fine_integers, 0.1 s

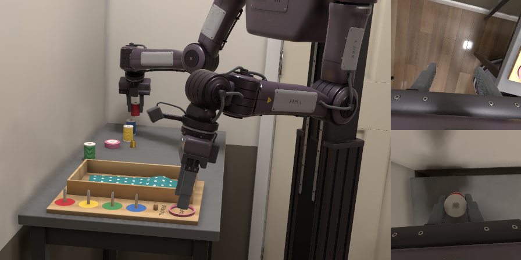R 210 -696 76, -16 -31 -94, -89 46 0, 32. L 480 277 137, 20 1 -98, -38 -92 -8, 70. Base. Camera 906 1139 522, -44 -86 -26, -89 45 6
21050,-69607,7607,14662,-24183,2613,3218,48028,27747,13738,-30217,6070,-3039,7030,0,0,0

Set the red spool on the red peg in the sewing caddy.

24065,-65162,9449,16607,-23057,2927,2504,48041,27804,13713,-30224,6071,-3041,7030,2,4,2
